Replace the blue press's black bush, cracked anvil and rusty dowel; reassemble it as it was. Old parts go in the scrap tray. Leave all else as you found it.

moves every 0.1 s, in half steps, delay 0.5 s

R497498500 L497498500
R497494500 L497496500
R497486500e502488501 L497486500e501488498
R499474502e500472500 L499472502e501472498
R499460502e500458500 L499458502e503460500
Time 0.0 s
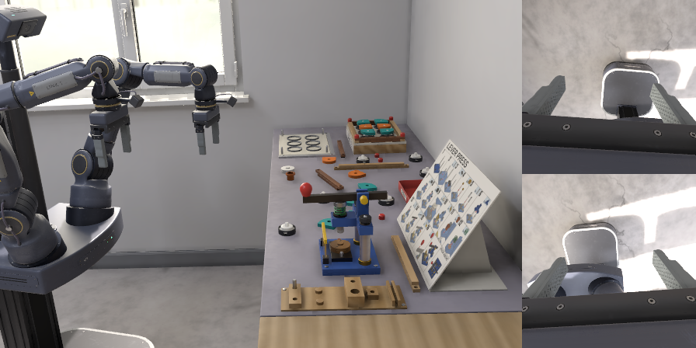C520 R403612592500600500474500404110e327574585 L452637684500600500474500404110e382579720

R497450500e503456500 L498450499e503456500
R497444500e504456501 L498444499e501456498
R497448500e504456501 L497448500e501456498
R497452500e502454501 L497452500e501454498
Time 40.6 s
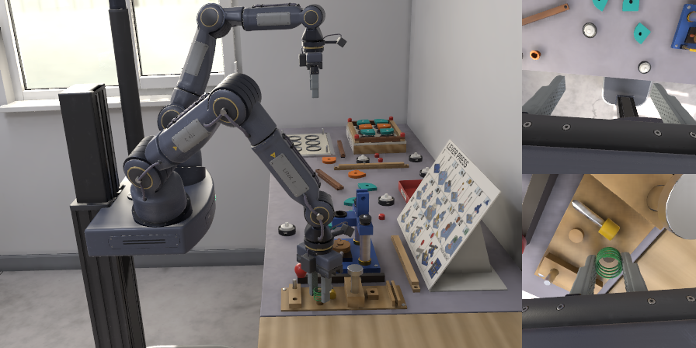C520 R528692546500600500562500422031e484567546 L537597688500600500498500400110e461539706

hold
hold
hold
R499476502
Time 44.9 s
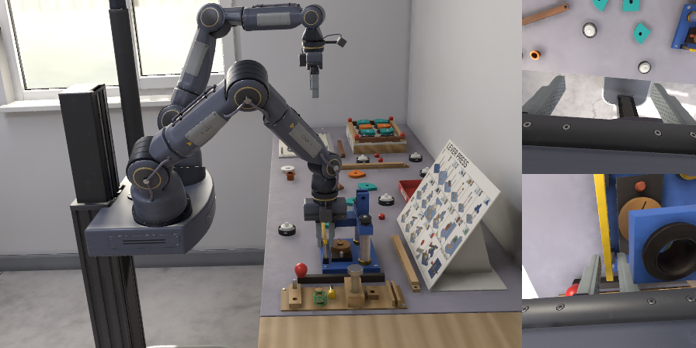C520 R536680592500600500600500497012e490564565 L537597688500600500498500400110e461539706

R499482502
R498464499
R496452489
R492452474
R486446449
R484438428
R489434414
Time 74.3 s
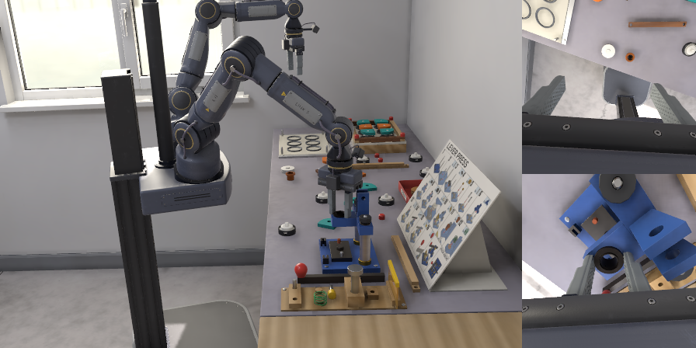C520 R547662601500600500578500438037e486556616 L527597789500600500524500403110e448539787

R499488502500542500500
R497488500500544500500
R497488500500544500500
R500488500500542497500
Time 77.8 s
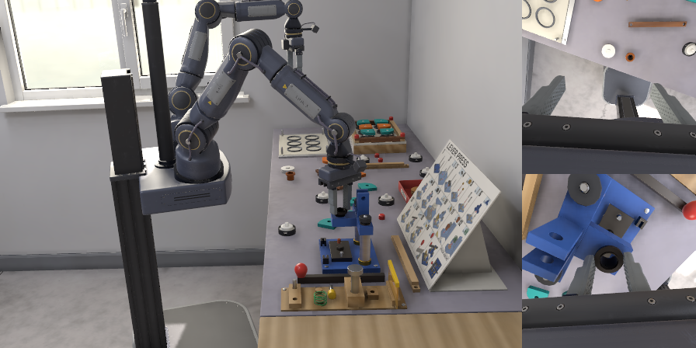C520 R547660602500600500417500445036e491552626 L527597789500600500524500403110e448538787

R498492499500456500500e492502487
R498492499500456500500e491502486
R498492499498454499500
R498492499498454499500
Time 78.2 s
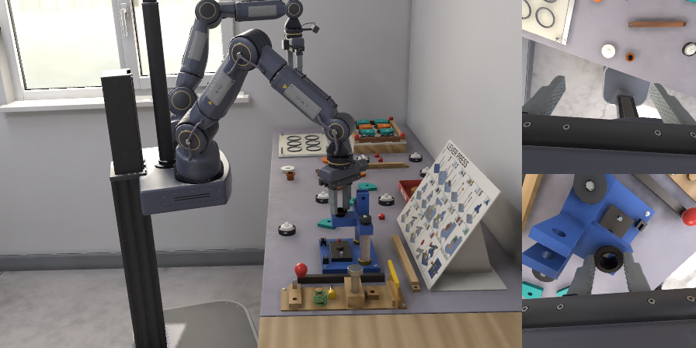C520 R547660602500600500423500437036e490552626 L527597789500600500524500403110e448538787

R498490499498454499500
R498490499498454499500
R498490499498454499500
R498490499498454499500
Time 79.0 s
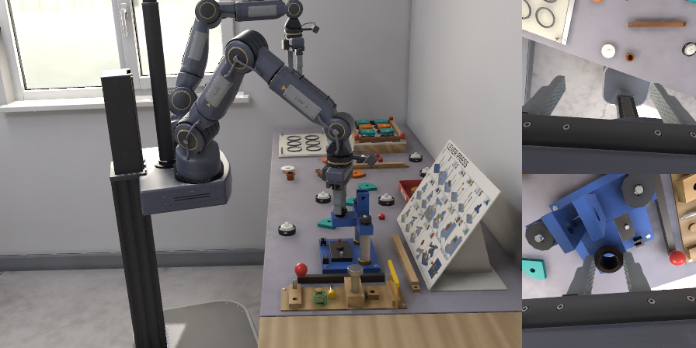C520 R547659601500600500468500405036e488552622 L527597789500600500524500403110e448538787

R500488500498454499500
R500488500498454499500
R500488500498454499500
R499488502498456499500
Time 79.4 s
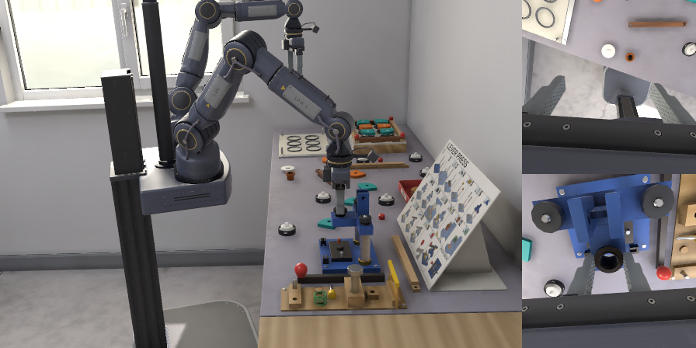C520 R547659601500600500497500400036e487553621 L527597789500600500524500403110e448538787

R497488500498456499500
R497488500500454500500
R497488500500454500500
R499488502498456499500
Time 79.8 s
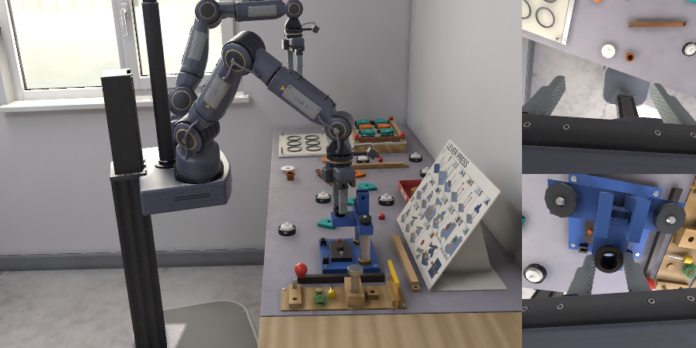C520 R547658601500600500528500404036e486553619 L527597789500600500524500403110e448538787

R499488502498458499500
R499488502500462500500
R497490500500470500500
R497490500500478500500
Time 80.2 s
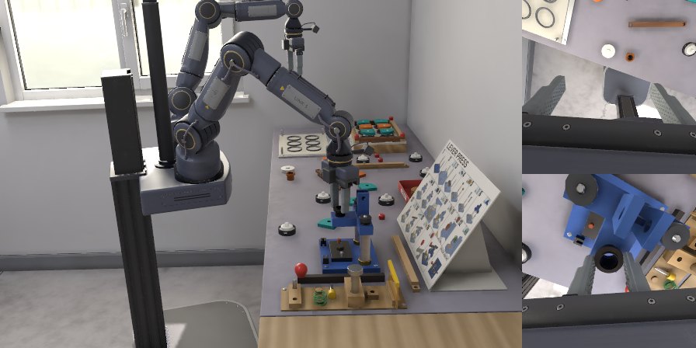C520 R547658601500600500552500414036e485553618 L527597789500600500524500403110e448538787

R497492500498488499500
hold
hold
R499492502500506500500
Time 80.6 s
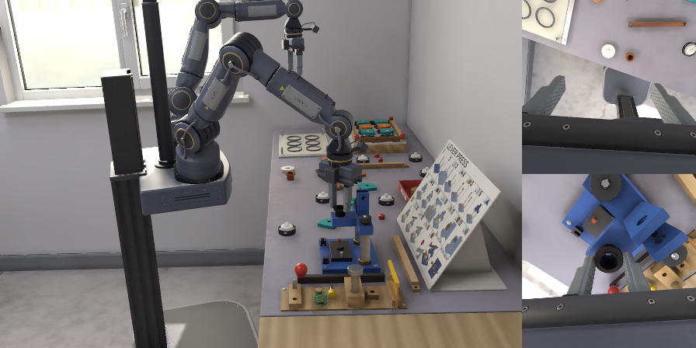C520 R547658601499600500575500434036e485554617 L527597789500600500524500403110e448538787

R499492502500514500500
R497492500500526500500
R497492500498534499500
R497492500498538499500
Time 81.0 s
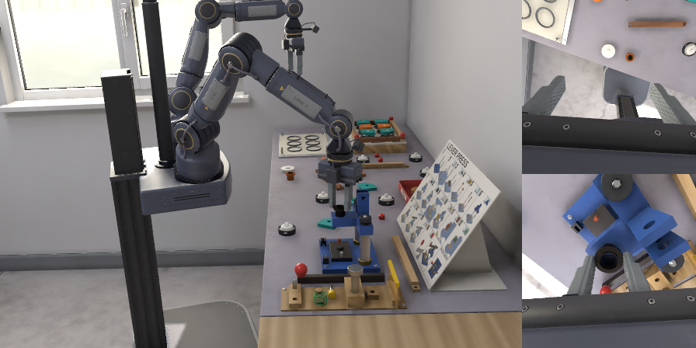C520 R547657601500600500580500440036e484553617 L527597789500600500524500403110e448538787

R497492500500540500500
R497492500500542500500
R497494500500540500500
R499494502498538499500
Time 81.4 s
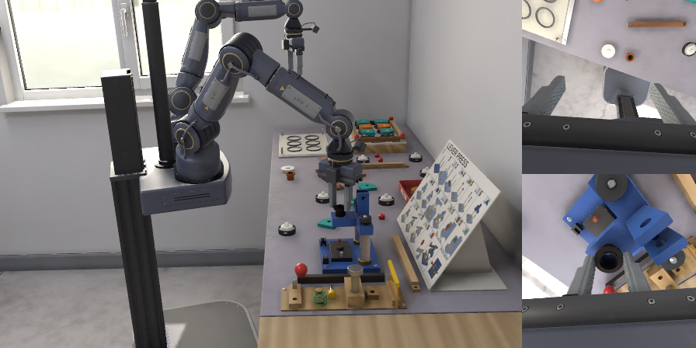C520 R547657601500600500572500431036e485553618 L527597789500600500524500403110e448538787

R498496503498540499500
R498498503500540500500
R496498502500538500500
R497498500500538500500
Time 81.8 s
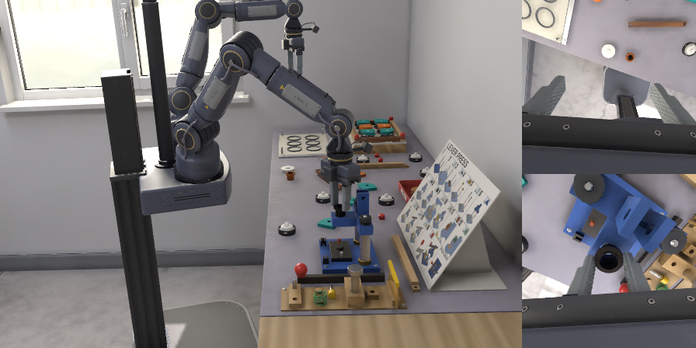C520 R547657601500600500553500415036e485553619 L527597789500600500524500403110e448538787

R497496500500540500500
R499496502500540500500
R496496502500538500500
R497498500500538500500
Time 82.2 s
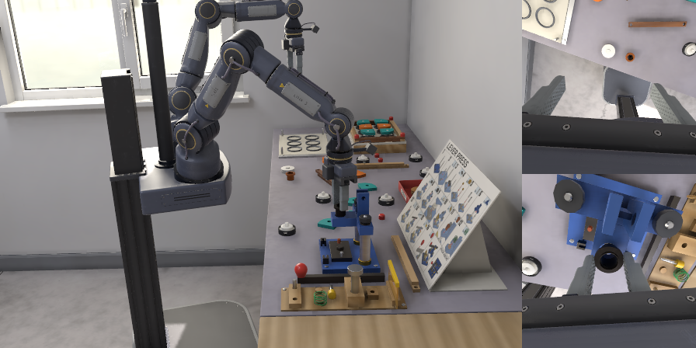C520 R547656601500600499527499404036e486552620 L527597789500600500524500403110e448538787

R497496500500538500500
R497496500500540500500
R499496502500540500500
R499498502498538499500
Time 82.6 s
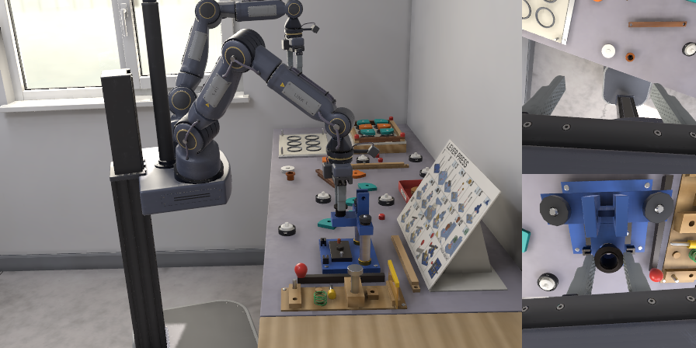C520 R547656601500600499500499400036e487552622 L527597789500600500524500403110e448538787

R497498500498538499500
R496496502501540498500e500500500
R497496500501540498500
R497496500500540500500
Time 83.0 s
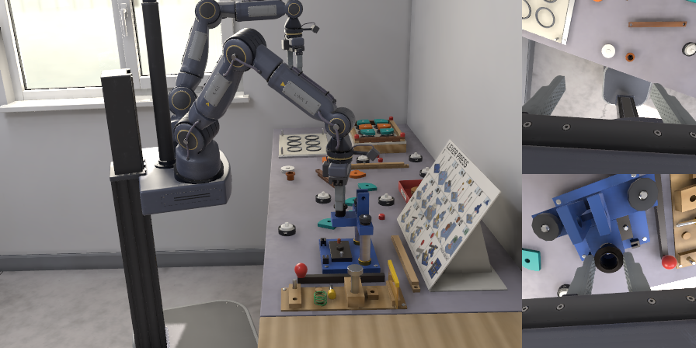C520 R547656601500600500469499405036e488551623 L527597789500600500524500403110e448538787

R499496502500538500500
R499496502500538500500
R497498500500534500500
R497498500500528500500
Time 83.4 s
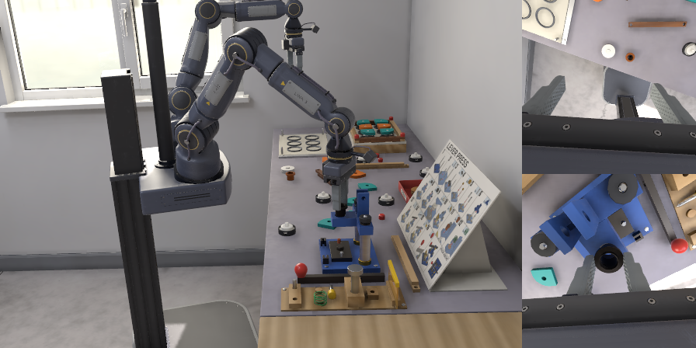C520 R547656601500600500444500417036e488551624 L527597789500600500524500403110e448538787

R497498500500520500500
hold
hold
hold
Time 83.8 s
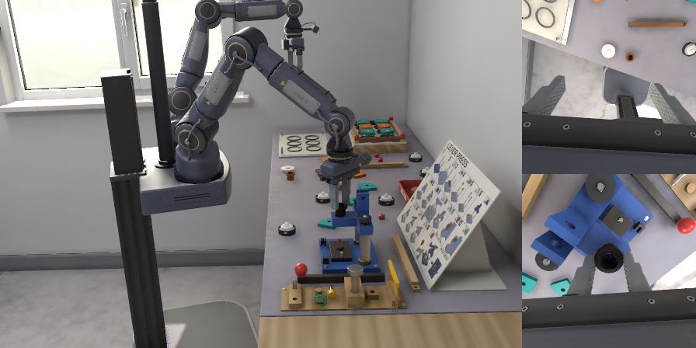C520 R547656601500600500424500436036e488550626 L527597789500600500524500403110e448538787

hold
hold
R498496503
hold
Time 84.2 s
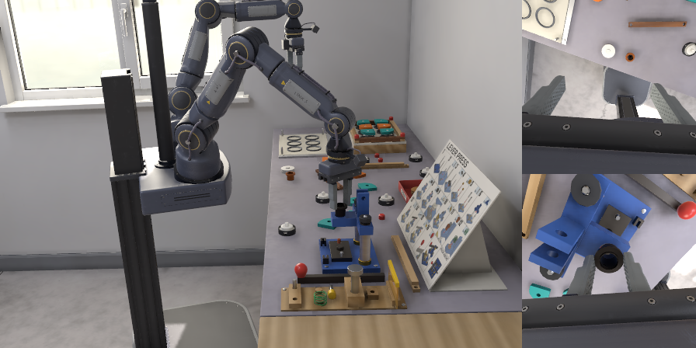C520 R547656601500600500417500445036e489550626 L527597789500600500524500403110e448538787

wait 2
R498484503
R495472504
R487474510
R477486518
R468496533498500499500
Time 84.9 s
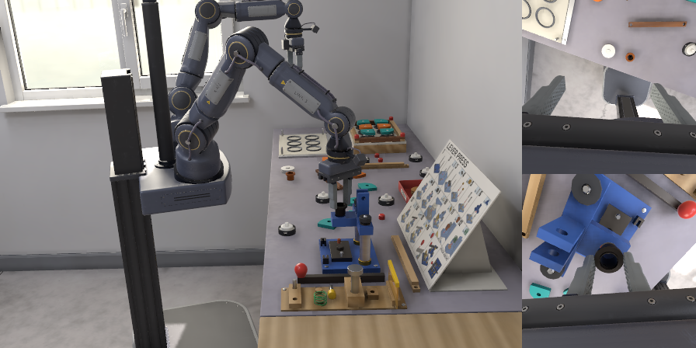C520 R547656601500600500417500445036e489550626 L527597789500600500524500403110e448538787

R469498544500496497500
R489502554498490496500
R517506558498484493500
R547512570496476489500
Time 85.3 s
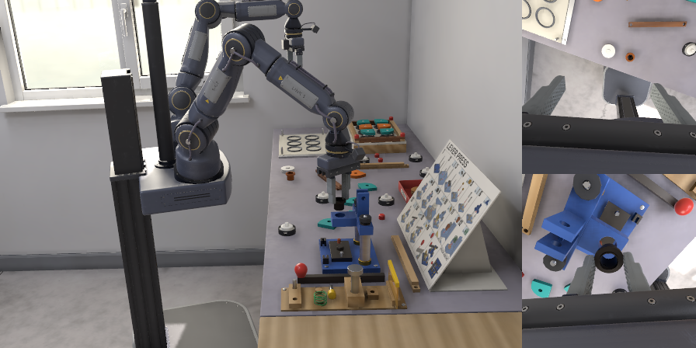C520 R545652603500600500417500445036e485548627 L527597789500600500524500403110e448538787

R564516578495470486500
R572518584495466486500
R573516585494466485500
R575516587495466484500
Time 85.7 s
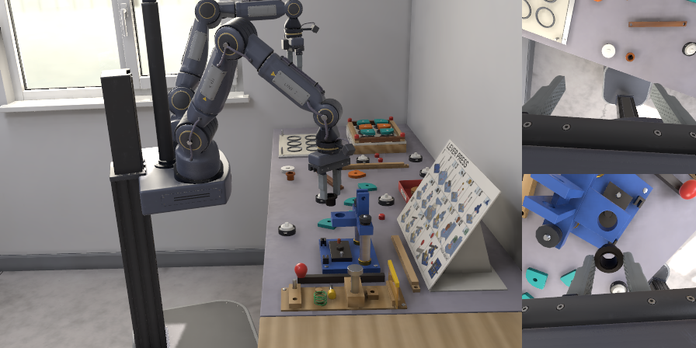C520 R542652612502600498419501441036e482545629 L526597789500600500524500403110e448538787

R573516585495468484500
R575518584495466486500
R578516586494466485500
R577516581495468484500
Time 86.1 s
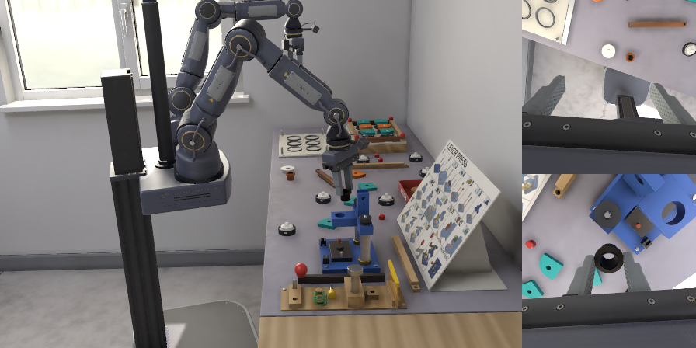C520 R555656628511599497434505425036e488546633 L527597789500600500524500403110e448538787

R581514579495466484500
R583516575495466486500e552548524
R586516575495466486500
R586516572495468484500
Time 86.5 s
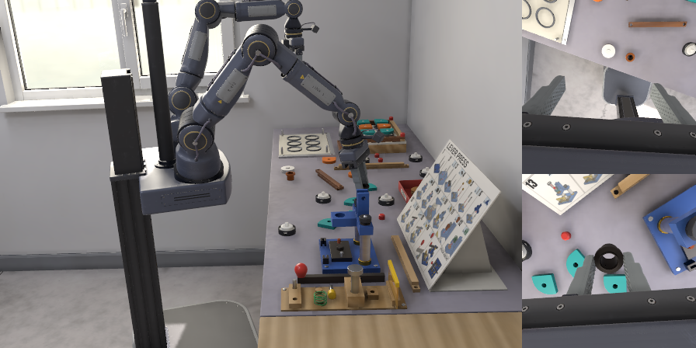C520 R571660645522598497454507411036e497551640 L527597789500600500524500403110e448538787

R587514573495466484500
R589516572495466484500
R588516569495466484500
R585516569495468484500
